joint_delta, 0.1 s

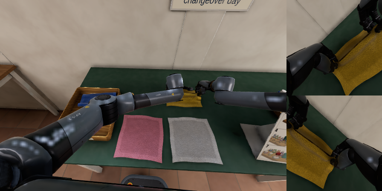R joints 74 73 -110 92 40 -20 75, 650 -329 53, 2 0 -100, 100 8 2, 4, tips 18 40 122, 25 60 125, 6 60 124, -13 54 121. L joints 63 2 -72 57 26 -62 71, 649 -149 53, 1 0 -100, -99 12 -1, 1, tips 17 -41 122, 25 -59 125, 6 -59 124, -13 -53 121. Torso joints 697. Base. Head 4 50. Camera 127 5 628, 64 5 -77, 7 -100 0

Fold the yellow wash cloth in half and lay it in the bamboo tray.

R545515470528527491491496t504528486i498481493m500490496r500500500 L504523515546504468494499t504474487i498519492m500510496r500500500 B500500500 E500500
